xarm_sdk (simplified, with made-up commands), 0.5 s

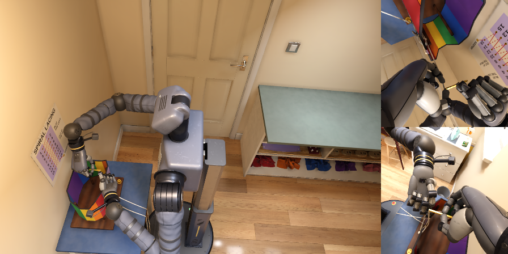R 439 23 408, -30 -11 -95, 2 99 -12, 0, tips 18 37 107, 19 52 108, 7 44 68, -10 42 60, -21 40 54. L 408 18 409, 41 -80 44, -13 43 89, 7, tips 18 -31 107, 18 -62 108, 7 -44 74, -10 -40 66, -21 -39 60. Base. Camera 46 649 1600, -4 -61 -79, -100 -3 7
right.set_servo_cartesian([438.8, 23.3, 408.5, -172.7, -17.0, 176.6])
right.set_gripper_position(0)
right.move_thumb(18.0, 37.0, 106.6)
right.move_index(19.5, 51.6, 108.4)
right.move_middle(6.7, 44.2, 67.6)
right.move_ring(-10.0, 41.6, 60.0)
right.move_little(-21.2, 40.4, 54.3)
left.set_servo_cartesian([408.0, 18.5, 409.4, 63.8, 4.2, 25.5])
left.set_gripper_position(59)
left.move_thumb(17.5, -31.4, 106.8)
left.move_index(18.1, -62.2, 107.7)
left.move_middle(6.6, -43.9, 73.8)
left.move_ring(-9.6, -40.2, 66.0)
left.move_little(-21.3, -39.2, 59.8)
base.move(0.0, 0.0, 0.0)

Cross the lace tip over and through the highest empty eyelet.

right.set_servo_cartesian([439.0, 23.5, 408.5, -172.7, -17.0, 176.6])
right.move_thumb(18.9, 39.3, 105.6)
right.move_index(19.9, 48.8, 106.6)
right.move_middle(6.7, 44.2, 67.7)
right.move_ring(-10.3, 41.7, 59.4)
right.move_little(-20.8, 40.5, 53.9)
left.set_servo_cartesian([411.6, 11.0, 414.2, 63.8, 4.4, 25.7])
left.move_thumb(17.2, -31.3, 107.0)
left.move_index(17.6, -62.2, 107.3)
left.move_middle(6.6, -43.9, 74.0)
left.move_ring(-9.6, -40.2, 66.2)
left.move_little(-21.2, -39.5, 59.9)
base.move(-0.1, 0.0, 0.0)
